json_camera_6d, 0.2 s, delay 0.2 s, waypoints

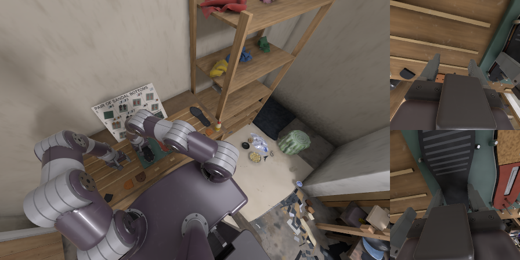R -350 137 914, -1 51 86, 82 -49 30, 59. L -462 216 839, -1 51 86, 82 -49 30, 70. Base. Camera 910, 1 -51 -86
{"right": {"position": [-0.350, 0.137, 0.914], "rotation": [-0.570, -0.712, 0.410, 0.821, -0.486, 0.299], "gripper": 0.059}, "left": {"position": [-0.462, 0.216, 0.839], "rotation": [-0.571, -0.710, 0.413, 0.821, -0.487, 0.297], "gripper": 0.070}, "base": [0.000, 0.000, 0.000]}

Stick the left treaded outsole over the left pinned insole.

{"right": {"position": [-0.349, 0.137, 0.914], "rotation": [-0.571, -0.711, 0.411, 0.821, -0.489, 0.295], "gripper": 0.068}, "left": {"position": [-0.462, 0.216, 0.839], "rotation": [-0.559, -0.715, 0.420, 0.829, -0.478, 0.290], "gripper": 0.070}, "base": [0.000, 0.000, 0.000]}
